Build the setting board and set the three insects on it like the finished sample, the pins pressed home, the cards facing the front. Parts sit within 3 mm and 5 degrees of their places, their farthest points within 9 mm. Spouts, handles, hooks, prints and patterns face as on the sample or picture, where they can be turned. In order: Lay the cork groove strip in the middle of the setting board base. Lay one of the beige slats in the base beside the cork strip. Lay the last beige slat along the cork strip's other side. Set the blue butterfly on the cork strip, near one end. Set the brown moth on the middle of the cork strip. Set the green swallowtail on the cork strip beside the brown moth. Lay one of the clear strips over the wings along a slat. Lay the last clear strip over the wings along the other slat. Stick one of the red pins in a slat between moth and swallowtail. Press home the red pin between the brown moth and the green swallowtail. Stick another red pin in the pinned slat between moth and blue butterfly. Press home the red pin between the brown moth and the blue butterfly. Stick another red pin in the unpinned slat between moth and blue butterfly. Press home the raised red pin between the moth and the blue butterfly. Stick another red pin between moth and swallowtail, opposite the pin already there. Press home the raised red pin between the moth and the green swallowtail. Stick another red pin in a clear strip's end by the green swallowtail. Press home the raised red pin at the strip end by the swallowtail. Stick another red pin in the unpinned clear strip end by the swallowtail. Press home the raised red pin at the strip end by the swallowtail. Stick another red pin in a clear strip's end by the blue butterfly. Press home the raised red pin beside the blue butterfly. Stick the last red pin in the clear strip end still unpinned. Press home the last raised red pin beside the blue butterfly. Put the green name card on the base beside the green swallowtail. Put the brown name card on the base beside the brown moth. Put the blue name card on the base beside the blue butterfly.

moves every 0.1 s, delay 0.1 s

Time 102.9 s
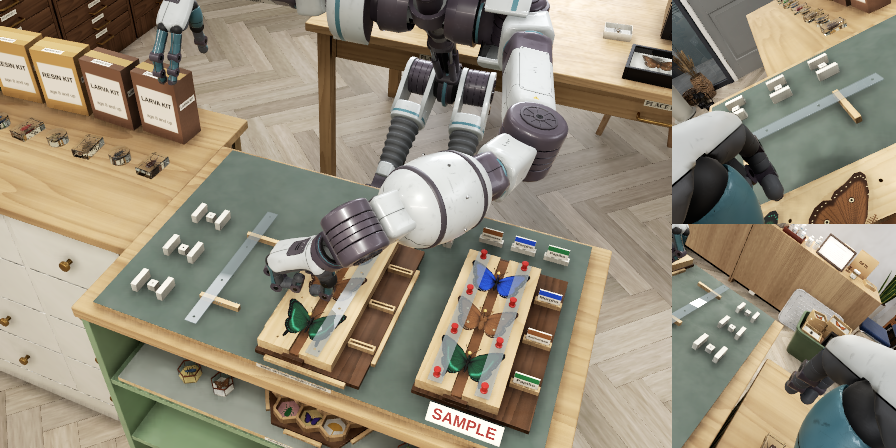C542 R416685593499600500463500407119t521486652i530630654m506630655e394687713 L476729464505599509594499465012t524465634i526419635m509446590e581685516

L450501521497502503500m500500502e469500508
L450503520497501503500e468501509
L454505519497501504500e470503508
L458507517497502504500e470504508
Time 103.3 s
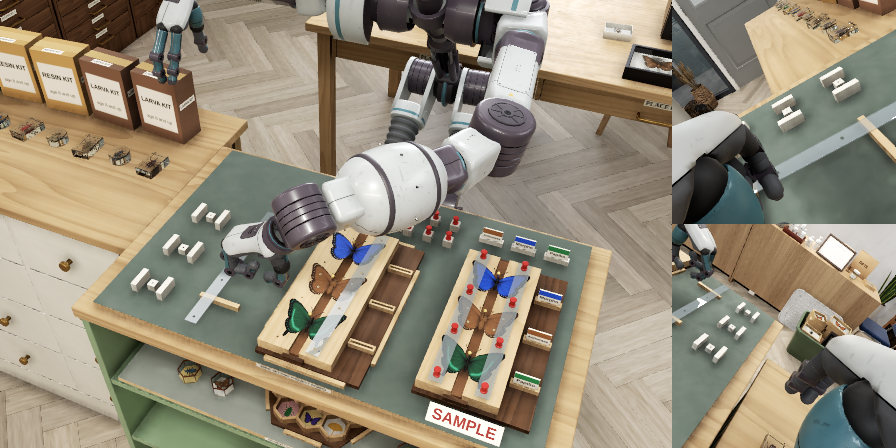C542 R416685593499600500463500407119t521486652i530630654m506630655e394687713 L456729473501600505593501463012t524465634i526419635m509446593e567685520

L467510513497502503500
L477513510498502503500
L487512505
L496511501
